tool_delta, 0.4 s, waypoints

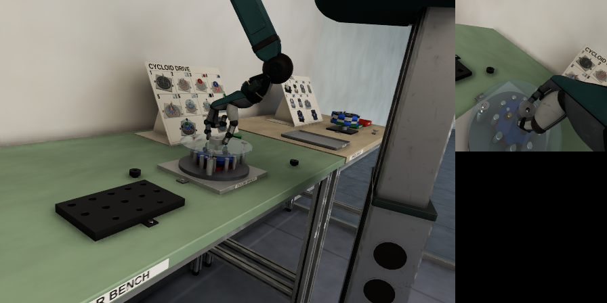R -5 197 823, -13 98 -15, -85 -3 52, 23, tips 15 20 124, 15 72 126, 6 45 63. Base. Camera 297, 3 27 96, 99 -12 0

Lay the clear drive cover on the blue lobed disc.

R498500508500500500485t503516497i502484497m500500500 B500500500
